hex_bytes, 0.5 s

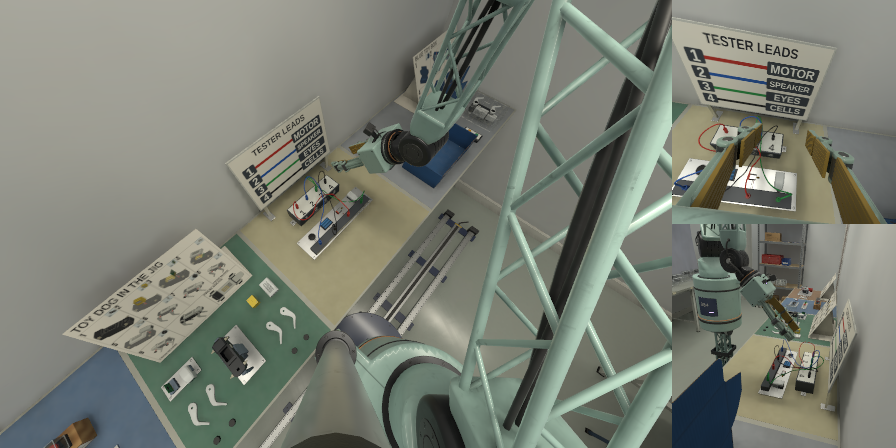R 37 647 553, -50 72 48, 67 -3 74, 87. Base. Head 42 66. Camera 940, 0 91 41, 100 0 0

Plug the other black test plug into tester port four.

83882B7C07F27FB80A7D2800800800800800
